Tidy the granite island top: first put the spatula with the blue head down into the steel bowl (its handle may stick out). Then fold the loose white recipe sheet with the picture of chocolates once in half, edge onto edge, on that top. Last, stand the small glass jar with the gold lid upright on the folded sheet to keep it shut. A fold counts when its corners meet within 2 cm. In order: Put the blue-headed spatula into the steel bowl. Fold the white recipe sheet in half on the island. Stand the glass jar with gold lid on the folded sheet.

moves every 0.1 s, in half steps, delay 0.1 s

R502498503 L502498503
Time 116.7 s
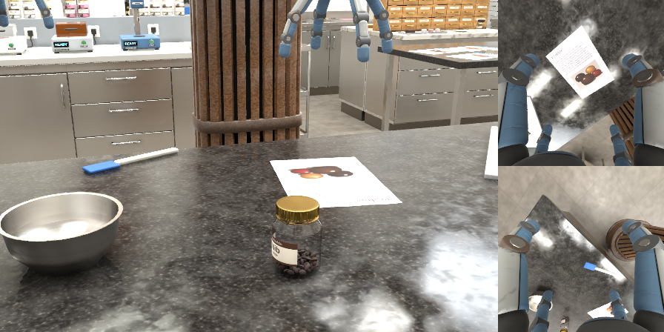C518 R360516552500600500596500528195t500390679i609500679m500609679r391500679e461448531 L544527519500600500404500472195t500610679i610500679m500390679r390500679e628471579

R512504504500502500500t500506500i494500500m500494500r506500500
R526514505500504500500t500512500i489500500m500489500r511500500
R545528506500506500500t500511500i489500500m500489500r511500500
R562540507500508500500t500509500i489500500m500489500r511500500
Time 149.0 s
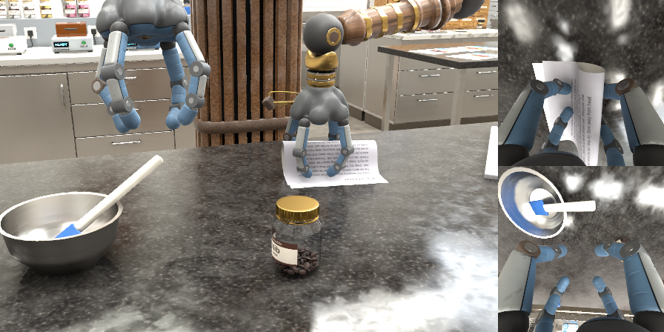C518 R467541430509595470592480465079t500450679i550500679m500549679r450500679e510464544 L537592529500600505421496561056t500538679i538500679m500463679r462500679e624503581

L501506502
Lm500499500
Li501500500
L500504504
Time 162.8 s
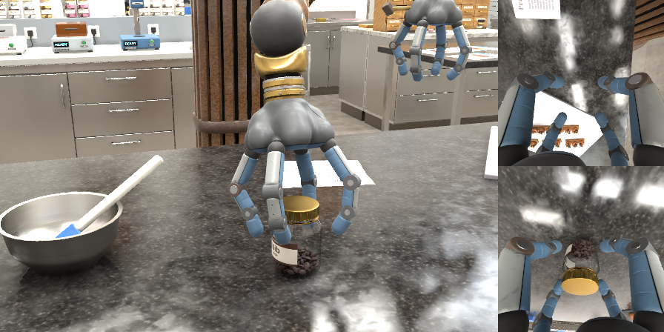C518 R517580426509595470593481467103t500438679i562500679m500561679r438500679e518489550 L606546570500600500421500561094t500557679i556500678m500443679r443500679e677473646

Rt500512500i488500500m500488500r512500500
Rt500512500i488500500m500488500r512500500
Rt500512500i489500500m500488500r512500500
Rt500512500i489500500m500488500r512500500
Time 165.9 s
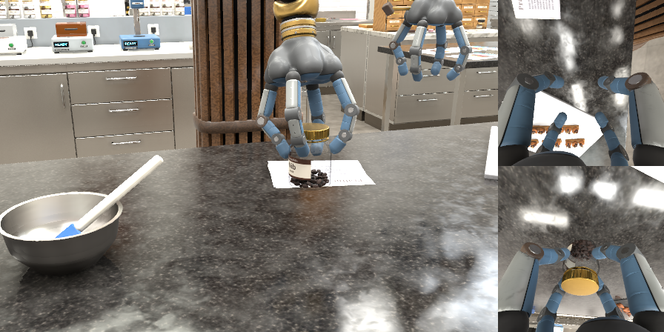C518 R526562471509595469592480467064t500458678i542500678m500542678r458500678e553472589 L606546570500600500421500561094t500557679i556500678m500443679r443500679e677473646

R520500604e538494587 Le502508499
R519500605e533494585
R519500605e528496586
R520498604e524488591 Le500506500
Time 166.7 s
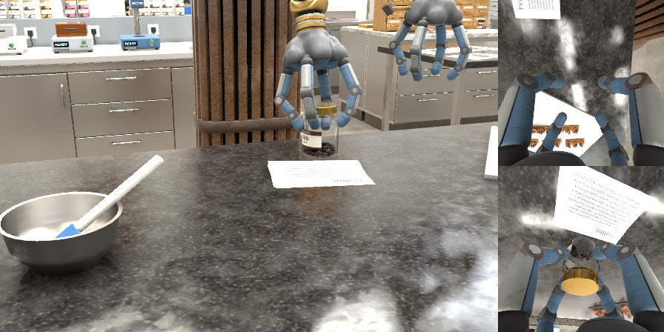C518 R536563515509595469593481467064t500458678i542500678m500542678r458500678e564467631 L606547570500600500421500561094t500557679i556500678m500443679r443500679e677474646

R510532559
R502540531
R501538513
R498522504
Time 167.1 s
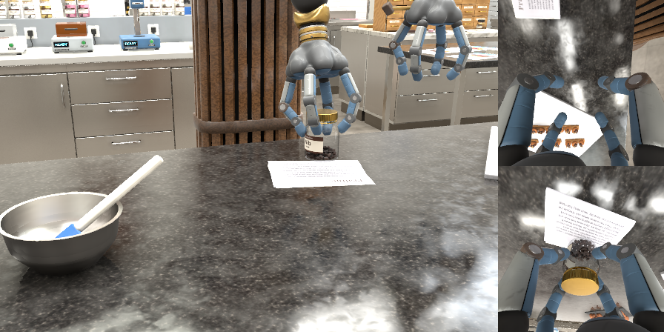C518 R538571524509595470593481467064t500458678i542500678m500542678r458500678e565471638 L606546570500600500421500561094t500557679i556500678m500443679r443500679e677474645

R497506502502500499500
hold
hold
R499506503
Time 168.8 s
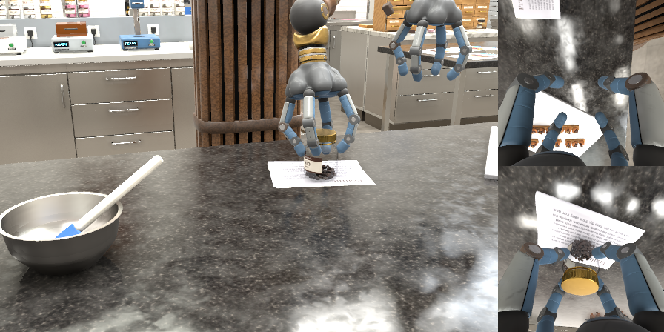C518 R538580524509595470592481467066t500457678i543499678m500543678r457500678e565477637 L606546570500600500421500561094t500557679i556500678m500443679r443500679e677474646

Rt500498500i502500500m500502500r498500500
Rt500498500i502500500m500502500r498500500
Rt500494500i506500500m500506500r494500500
Rt500490500i510500500m500510500r490500500
Rm500509500r490500500
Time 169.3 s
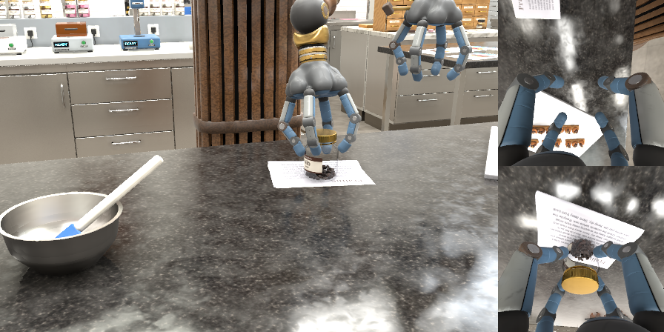C518 R538580524509595470592481467073t500454678i546499678m500546678r454500678e565477637 L606546570500600500421500561094t500557679i556500678m500443679r443500679e677474646

Ri506501500m500507500
Rt500498500
hold
hold
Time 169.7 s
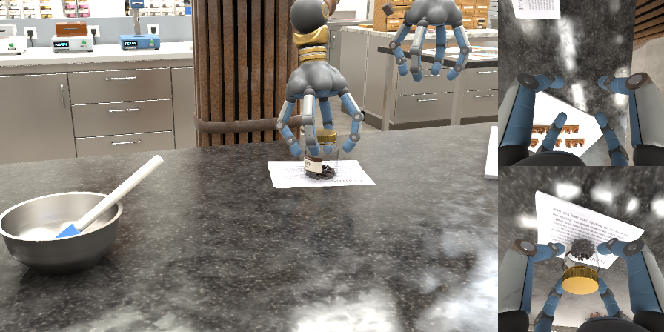C518 R538580524509595470592481467091t500445678i555500678m500556678r444500678e565477637 L606546570500600500421500561094t500557679i556500678m500443679r443500679e677474646

hold
Re500522507
Re498540513
Re496556516
Re495556515
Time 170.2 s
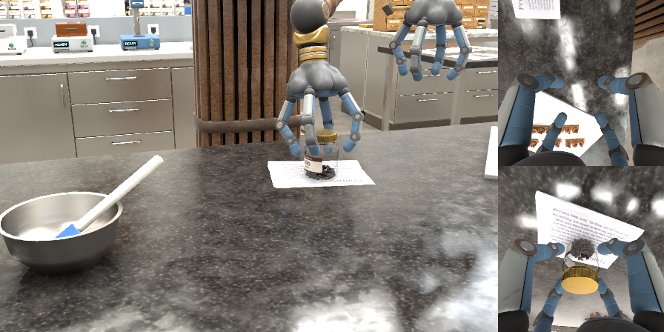C518 R538580524509595470592481467091t500445678i555500678m500556678r444500678e564481638 L606546570500600500421500561094t500557679i556500678m500443679r443500679e677474646

Re493558516
Re491558512
Re489558513
Re487558510
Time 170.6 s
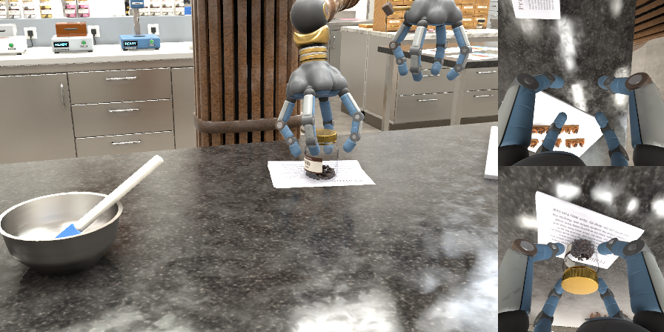C518 R538580524509595470592481467091t500445678i555500678m500556678r444500678e563493642 L606546570500600500421500561094t500557679i556500678m500443679r443500679e677474646

Re486556508
Re484560508
R497496502t500496500i504500500m500503500r496500500e484552505
R495484508t500491500i509500500m500509500r491500500e491524505
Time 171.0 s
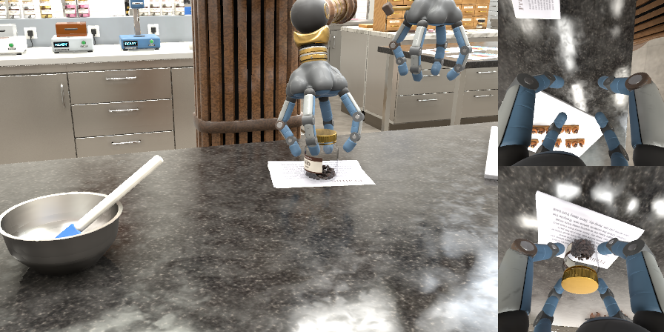C518 R538580524508595470592481467093t500444678i556500678m500556679r444500679e559508645 L606546570500600500421500561094t500557679i556500678m500443679r443500679e677474646

R496466512t500486500i514500500m500513500r486500500e502494508
R492448519e507476508
R492436521e507474512
R490430522e503486512
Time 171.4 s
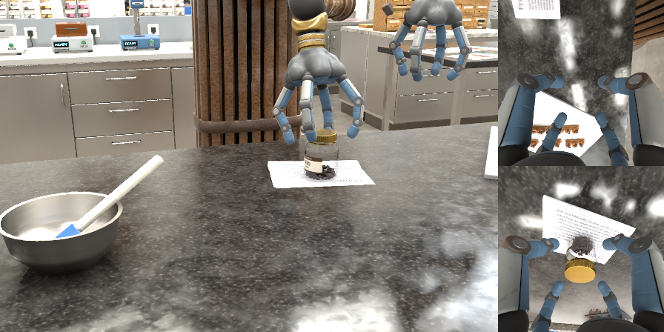C518 R537571527509595470592481467117t500431678i568500678m500568679r432500679e559506647 L606546570500600500421500561094t500557679i556500678m500443679r443500679e677474646

R490428522e499502510
R490430522e501496509
R492436521e501500509
R492448519e500500504
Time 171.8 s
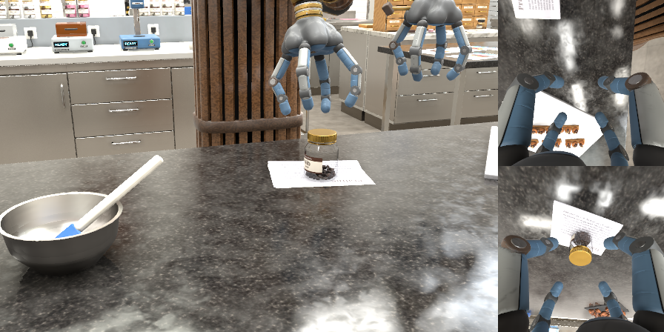C518 R536556531509595470592481467119t500430678i570500678m500569678r430500678e560504651 L606546570500600500421500561094t500557679i556500678m500443679r443500679e677474646

R494462513
R497480507
hold
R496498500
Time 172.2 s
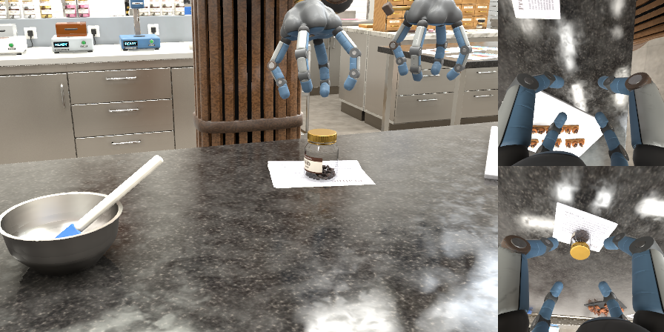C518 R535549534509595470592481467119t500430678i570500678m500569678r430500678e560503652 L606546570500600500421500561094t500557679i556500678m500443679r443500679e677474646

hold
hold
hold
hold
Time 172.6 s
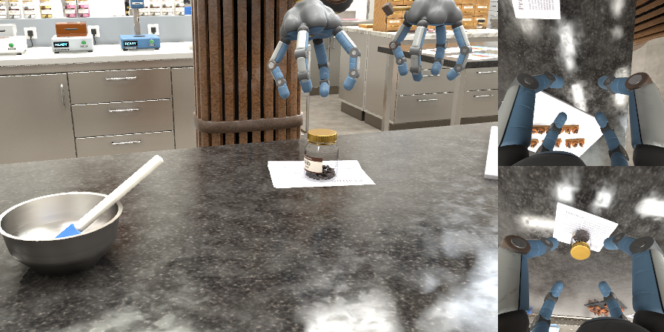C518 R535549533509595470592481467119t500430678i570500678m500569678r430500678e560503651 L606546570500600500421500561094t500557679i556500678m500443679r443500679e677474646

hold
hold
hold
hold
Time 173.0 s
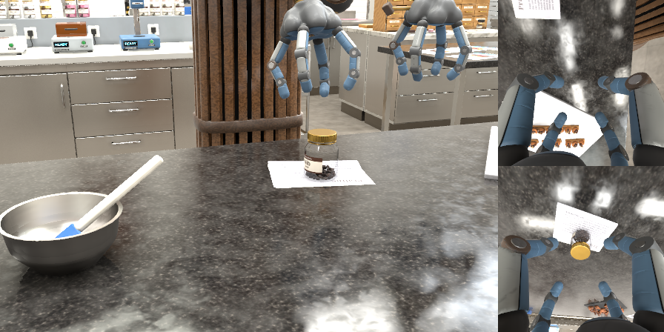C518 R535549533509595470592481467119t500430678i570500678m500569678r430500678e560503651 L606546570500600500421500561094t500557679i556500678m500443679r443500679e677474646

done
